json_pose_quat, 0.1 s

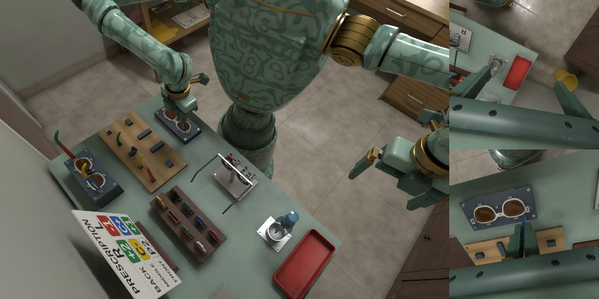R 372 -108 110, 0 -1 -100, 22 98 -1, 4. L 398 435 310, 0 0 -100, 0 100 0, 110. Base. Camera 736 235 759, -45 -22 -86, -53 85 6
{"right": {"position": [0.372, -0.108, 0.110], "rotation": [0.000, 0.110, 0.994, -0.003], "gripper": 0.004}, "left": {"position": [0.398, 0.435, 0.310], "rotation": [0.000, 0.000, -1.000, 0.000], "gripper": 0.110}, "base": [0.000, 0.000, 0.000]}

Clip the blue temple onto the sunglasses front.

{"right": {"position": [0.364, -0.097, 0.111], "rotation": [-0.003, 0.110, 0.994, 0.002], "gripper": 0.000}, "left": {"position": [0.398, 0.434, 0.310]}}
